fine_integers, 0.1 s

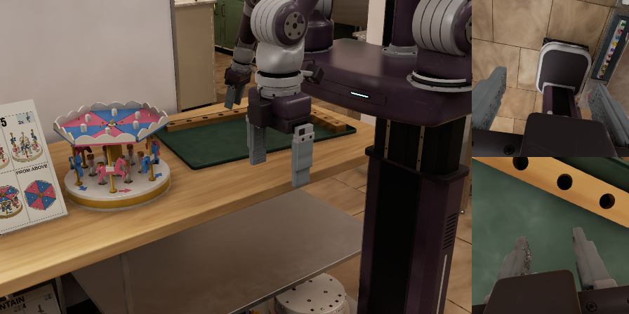R -93 -711 885, 13 -21 -97, -90 -43 -2, 48. L 438 167 1108, 0 0 -100, 0 -100 0, 94. Base. Camera 944 770 1466, -53 -75 -40, -81 58 -2
-9298,-71120,88522,25458,-16051,3354,4780,43795,16691,110783,-31399,3,18,9400,0,0,0

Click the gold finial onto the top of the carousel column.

-10351,-71696,87943,25138,-16229,3407,4780,43799,16724,110772,-31390,1,16,9400,7,3,-1
